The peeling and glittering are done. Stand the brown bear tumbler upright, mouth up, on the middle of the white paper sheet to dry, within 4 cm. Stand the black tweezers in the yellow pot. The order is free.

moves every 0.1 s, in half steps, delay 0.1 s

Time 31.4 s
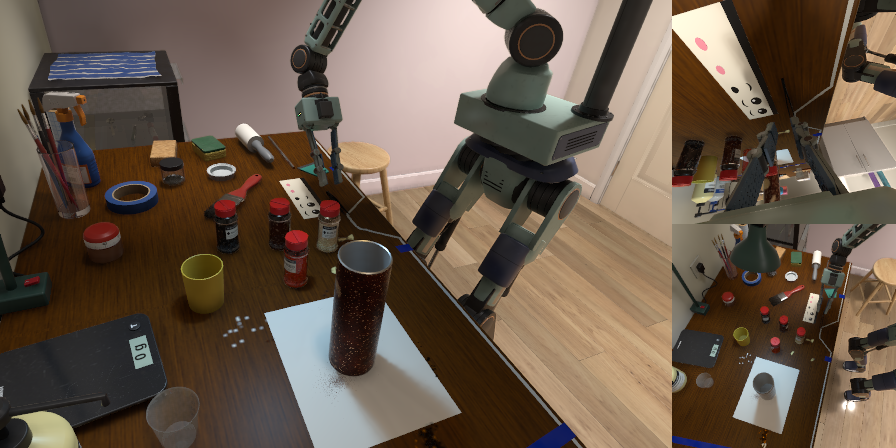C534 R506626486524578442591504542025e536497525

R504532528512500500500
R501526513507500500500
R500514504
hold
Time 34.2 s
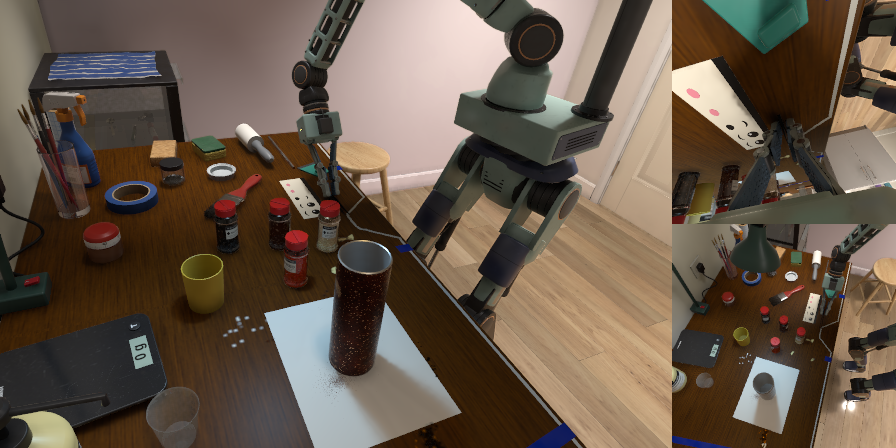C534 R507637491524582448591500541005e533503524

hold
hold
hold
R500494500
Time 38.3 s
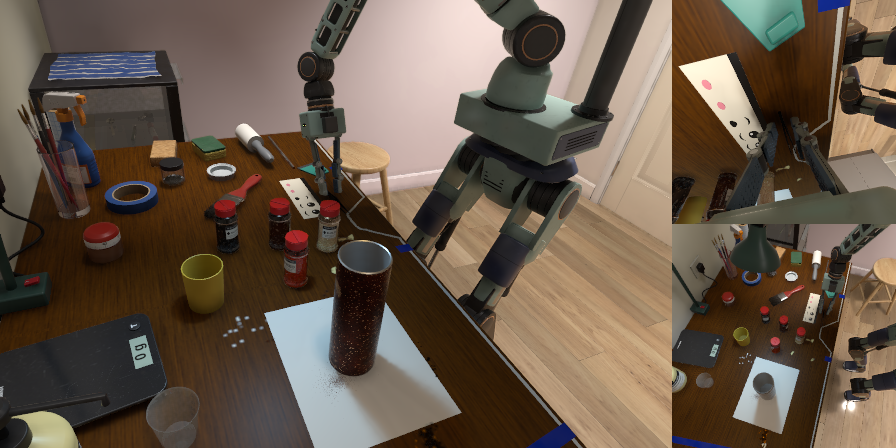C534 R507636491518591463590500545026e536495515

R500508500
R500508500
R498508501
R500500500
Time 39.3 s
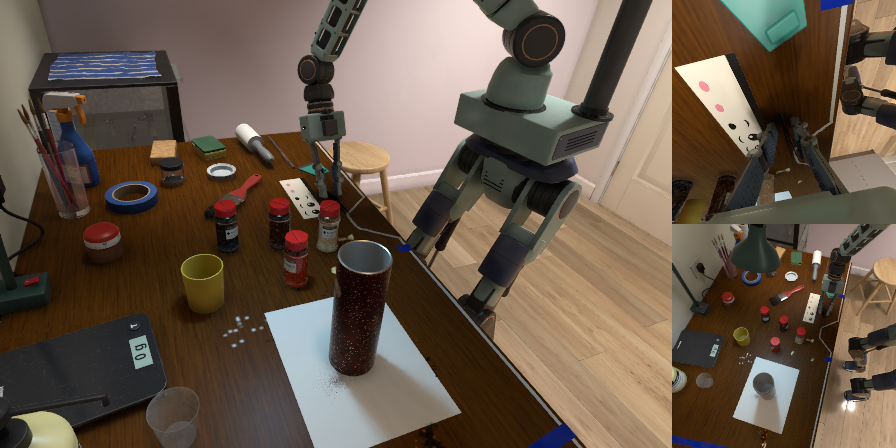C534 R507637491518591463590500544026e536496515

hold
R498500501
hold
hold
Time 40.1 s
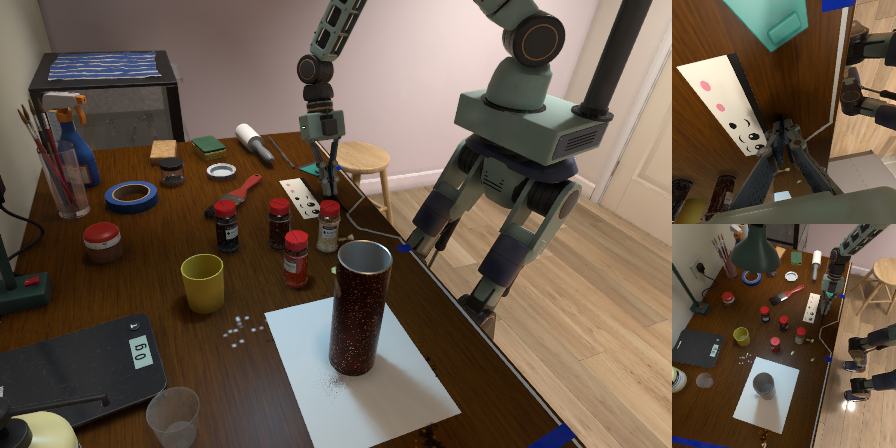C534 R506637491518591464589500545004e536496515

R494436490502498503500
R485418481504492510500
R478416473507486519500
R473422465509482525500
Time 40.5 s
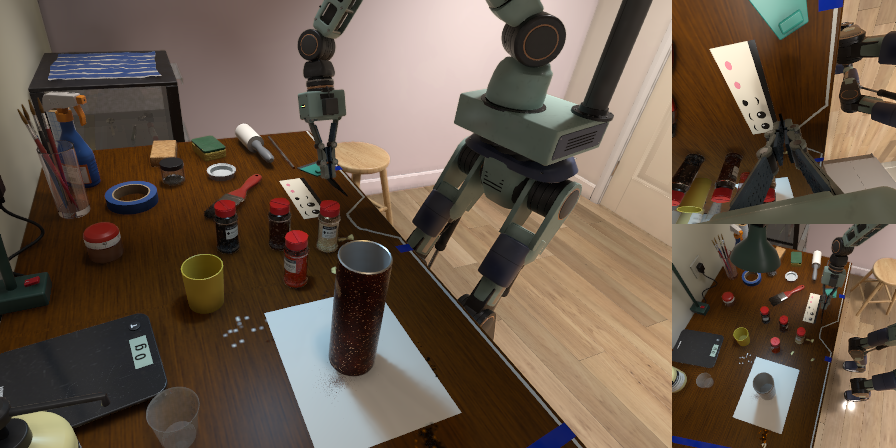C534 R504622488514593466587504549004e543486511

R469430458508480528500
R464436454509480530500
R458442449511480529500
R455446443511480529500
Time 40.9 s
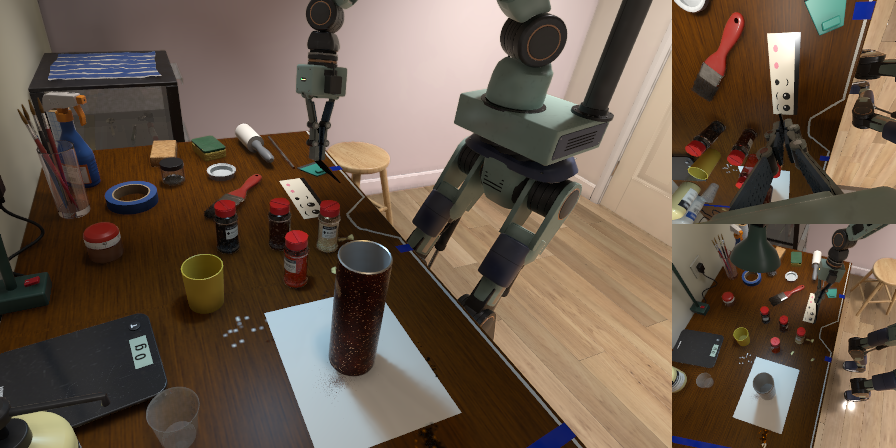C534 R497607479498597474577518562004e556474504

R451452438511482529500
R453458437510484531500
R452462431512482530500
R449466428512482530500
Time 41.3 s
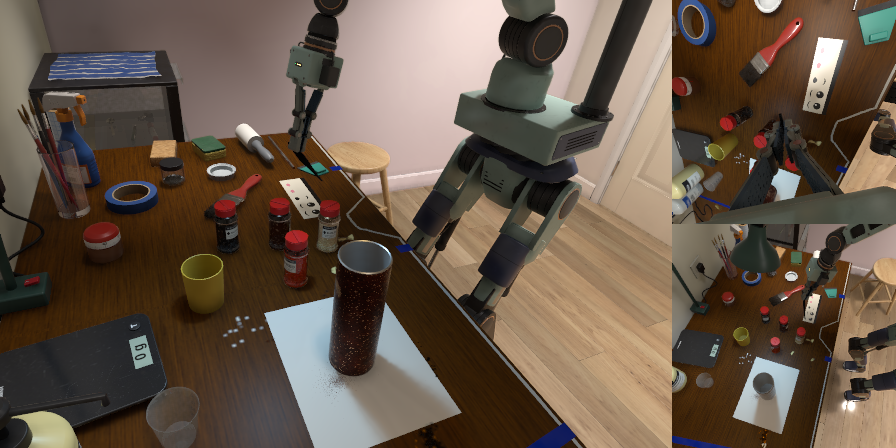C534 R487596465479596481562528573004e563470496

R447472424515484531500
R451476422515484531500
R452480417515484531500
R453486418515484531500
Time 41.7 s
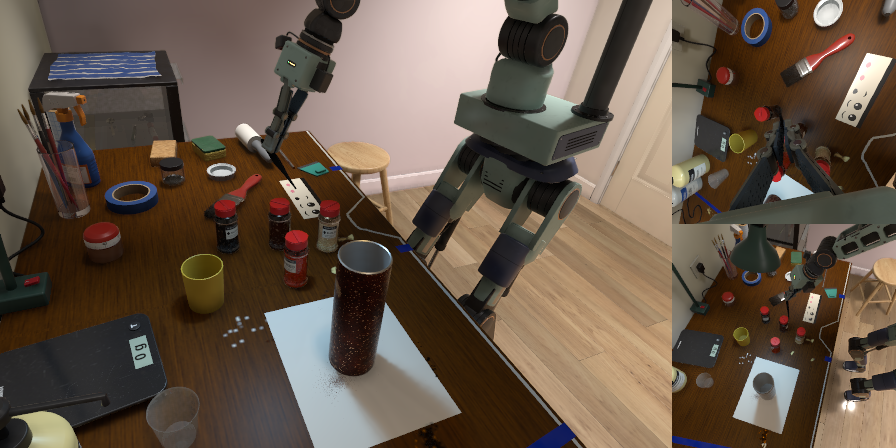C534 R476590448460591487544532584004e567471483

R455490417515484531500
R455492415517484530500
R460496414517484530500
R464500417517484530500
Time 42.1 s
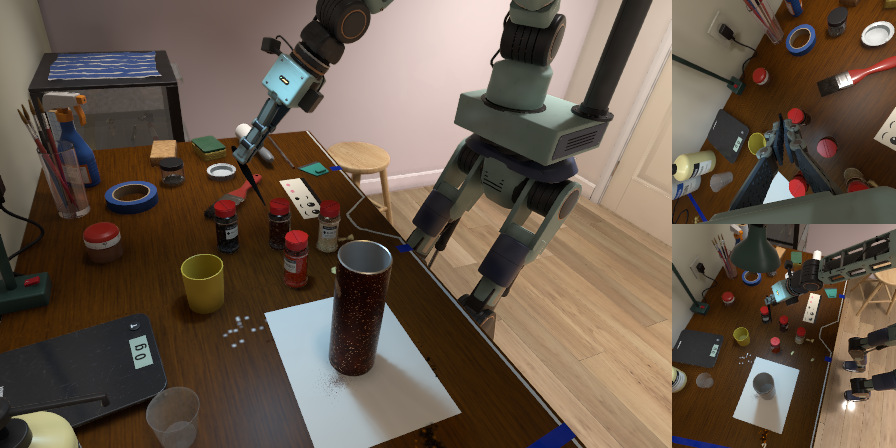C534 R466589430443582491527529592004e572478464

R467504419519486530500
R470506422519486530500
R472508423519484530500
R477510430520484528500
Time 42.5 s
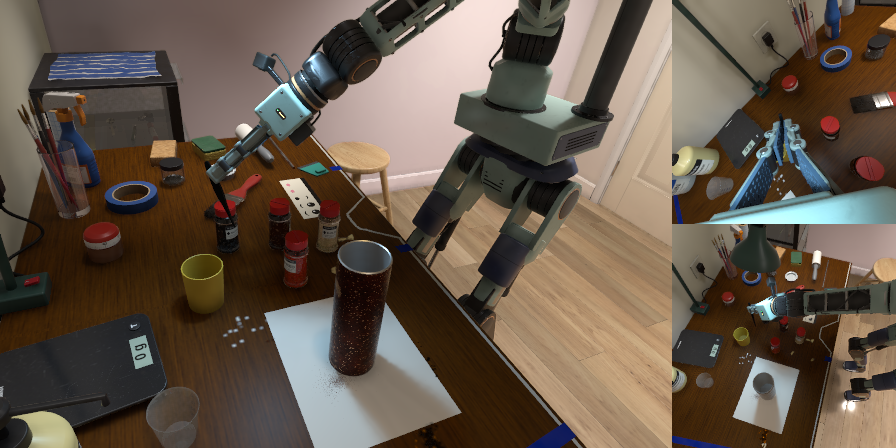C534 R460589412427568493510520597004e580493443

R482512438522486527500
R486512448521486525500
R490512459516488521500
R494512468512490516500
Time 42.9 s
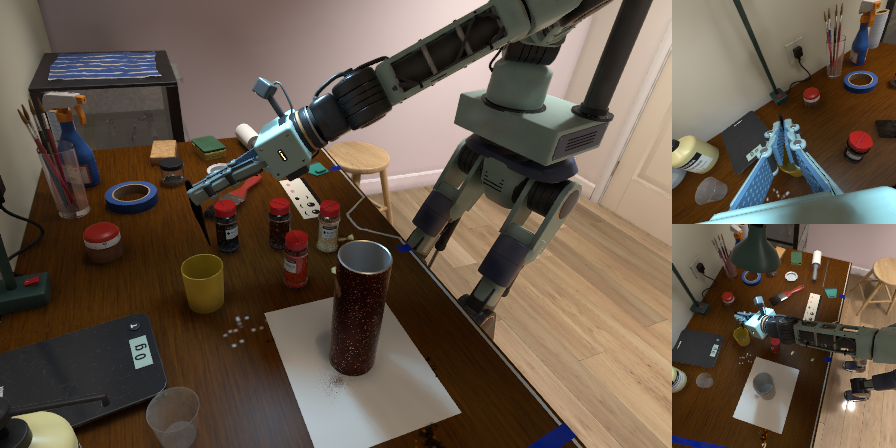C534 R456592398416555494497506600003e588512429

R496510479509492511500
R499510487507496507500
R500506493
R499502498
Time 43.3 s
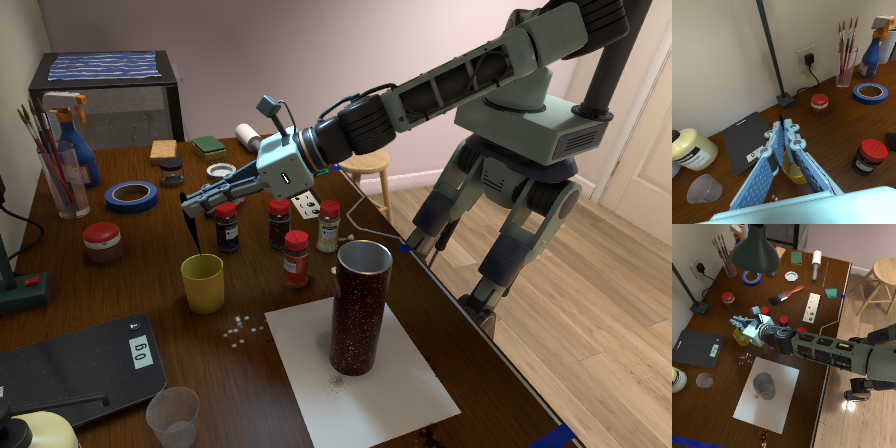C534 R456594394413548493492499600003e592523424

hold
hold
hold
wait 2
R499500503
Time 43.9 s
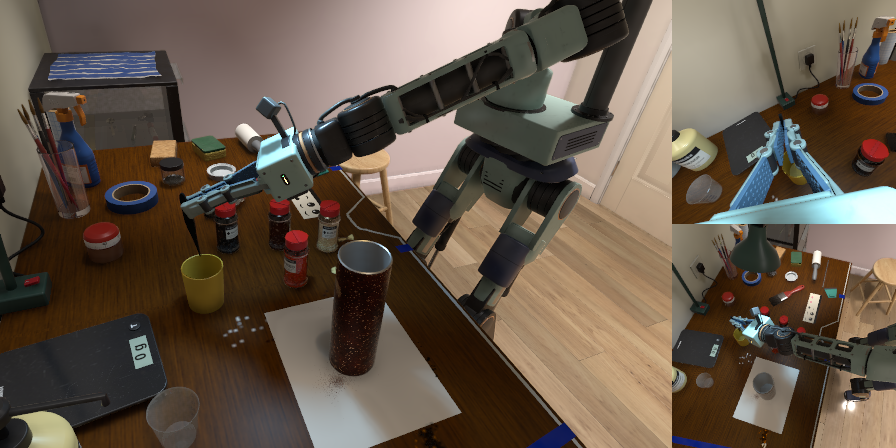C534 R455594394413548493492499600003e592524424

hold
hold
hold
R501518497
R501536497500498500500
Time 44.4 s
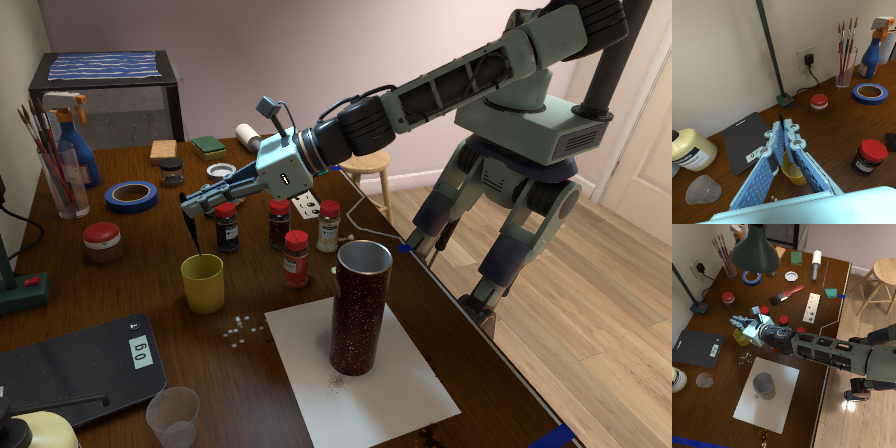C534 R455594395413548493492499600003e592524424

R501552497498498501500
R502560499
R502558499
R502550499
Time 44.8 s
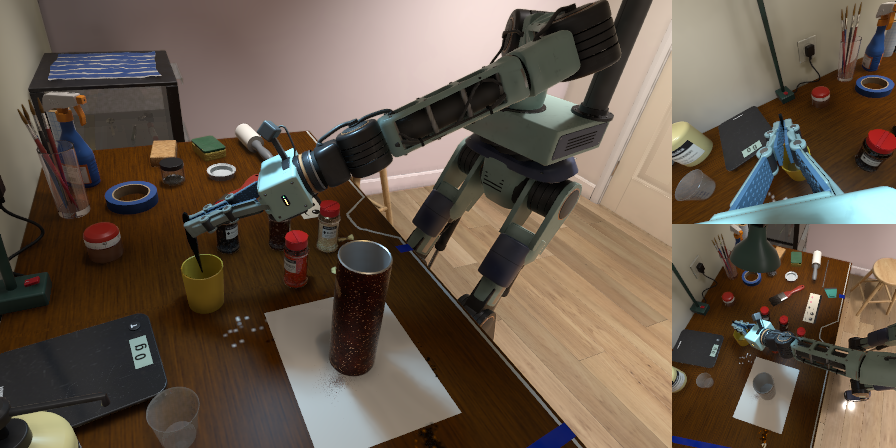C534 R455604394413548492491500600003e592533423

R502540499
R502534499
R502524499
R501516502
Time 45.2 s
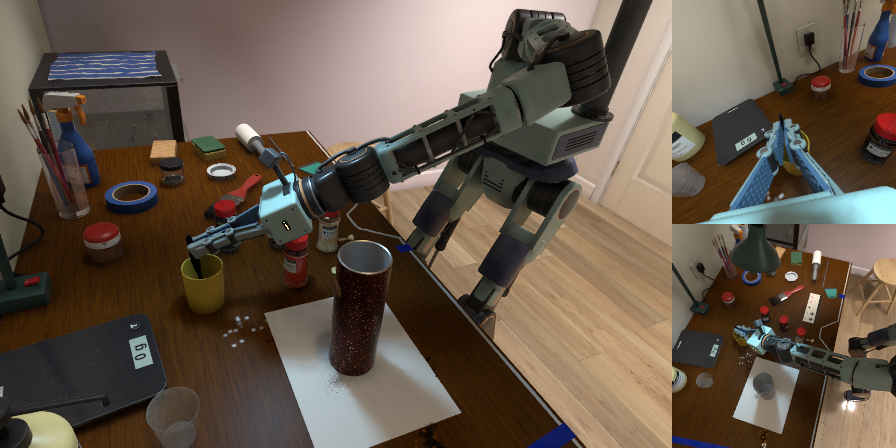C534 R456614394413548492491500600003e592541422

R501510502
R500506500500500500520
hold
hold
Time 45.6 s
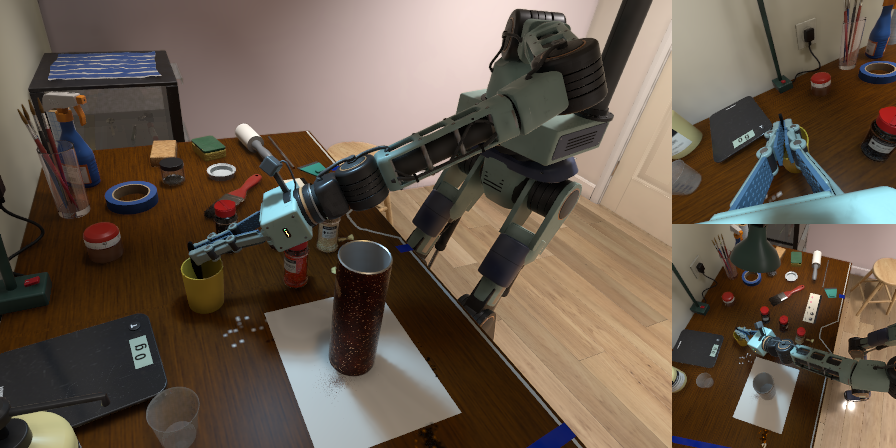C534 R456616394413548492491500600007e592543422

hold
R501498502
R508486502
R517470501
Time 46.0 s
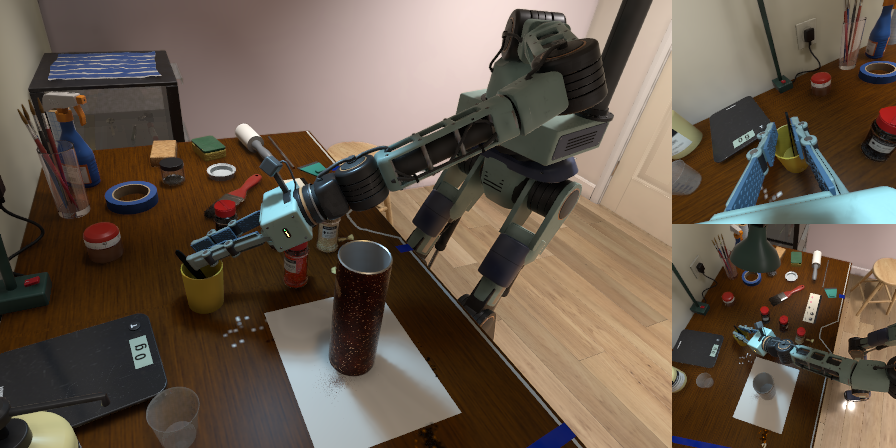C534 R456616394413548492491500600026e592543422

R526448500
R534434502500500500540
R534434502500500500540
R530442502500500500540
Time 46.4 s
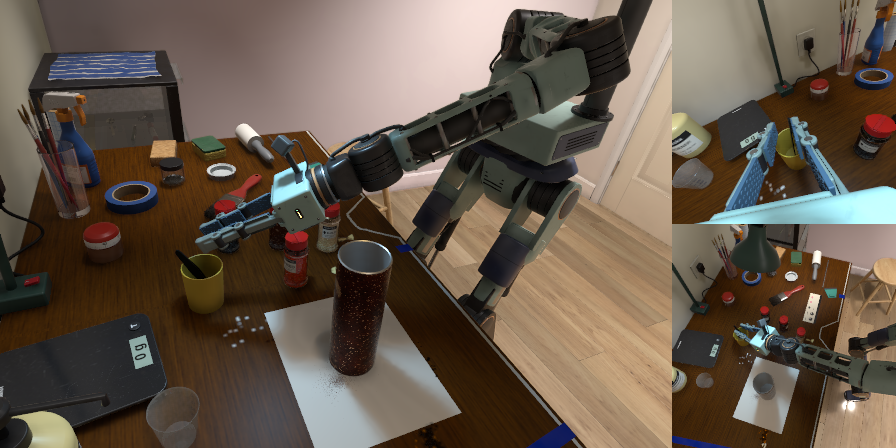C534 R461606394413548492491500600026e598533421

R521456503500500500538
R514470503
R506486501
hold
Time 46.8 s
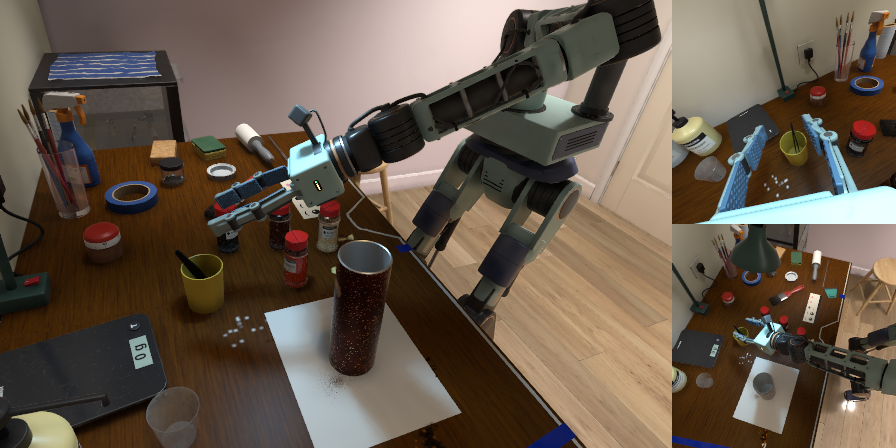C534 R467596395413548491490501600070e604524422

hold
hold
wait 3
R501500497
hold
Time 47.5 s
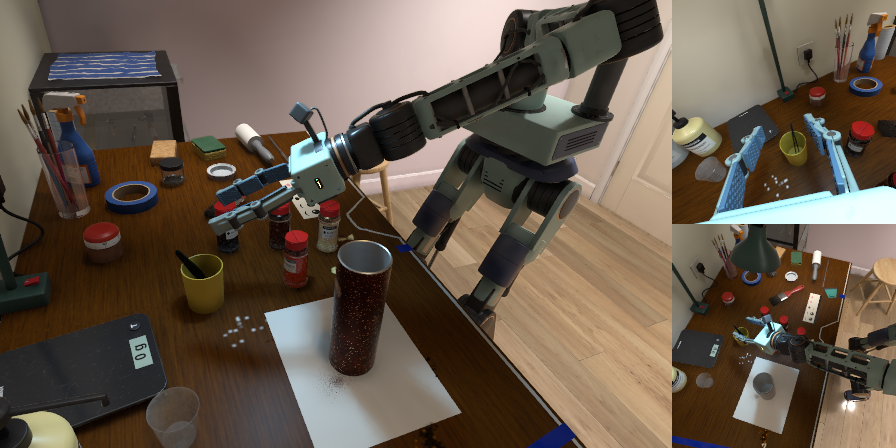C534 R467595395413548492491500600069e604524422

hold
hold
hold
hold
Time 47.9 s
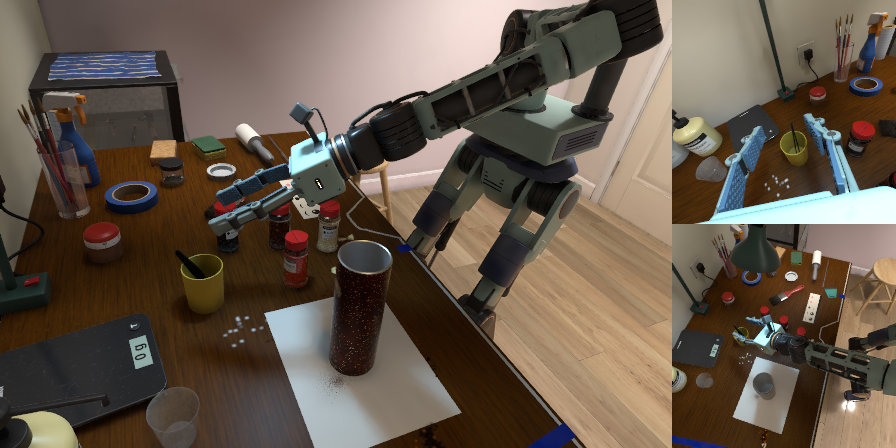C534 R467595395413548492491500600069e604524422

hold
hold
hold
hold
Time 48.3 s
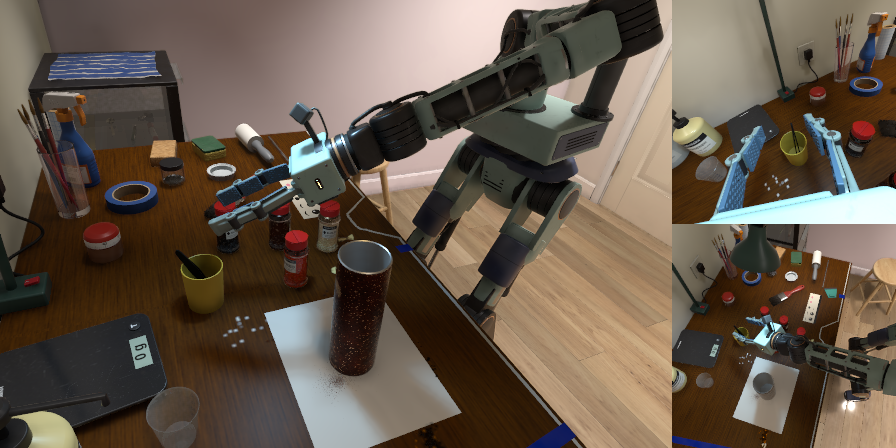C534 R467595395413548492491500600069e604524422

done
